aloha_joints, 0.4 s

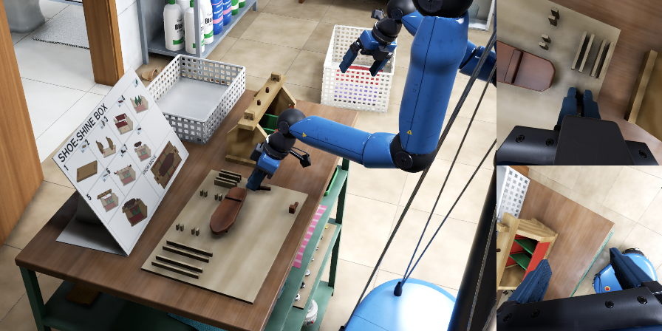R joints -5 -18 134 0 -91 -136, 398 -186 201, 42 4 -91, -56 -78 -29, 94. L joints -3 -6 92 -12 -63 28, 480 232 27, 39 16 -91, 37 -93 0, 13. Torso joints 831. Base. Camera -273 1386 1152, 44 -66 -61, -83 -56 1
[-0.059, -0.106, 1.599, -0.203, -1.100, 0.495, 0.14, -0.091, -0.315, 2.335, 0.004, -1.585, -2.376, 1.00, 0.831, 0.000, 0.000, 0.000]

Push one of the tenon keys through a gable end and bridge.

[-0.083, -0.110, 1.682, -0.188, -1.190, 0.454, 0.00, -0.090, -0.316, 2.335, 0.005, -1.584, -2.377, 1.00, 0.831, 0.000, 0.000, 0.000]
